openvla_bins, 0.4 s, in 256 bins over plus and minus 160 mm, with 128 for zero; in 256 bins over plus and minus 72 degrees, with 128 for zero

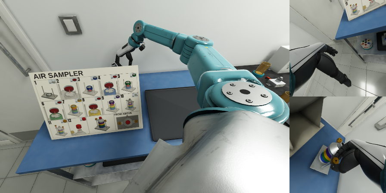R -117 -175 670, -1 70 72, -100 -2 1, 27, tips 14 25 124, 21 68 125, 4 68 125. L -353 368 297, 5 72 69, 79 39 -46, 96, tips 15 12 123, 21 -106 124, 4 -106 125. Base. Head -53 46. Camera 1361, 0 -70 -72

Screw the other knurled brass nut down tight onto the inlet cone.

128 129 128 128 134 134 51 129 131 128 129 125 128 128 124 128 128 128 128 128 128 128 255 128 128 128 128 128 128 128 128 128 128 128 128 128 128
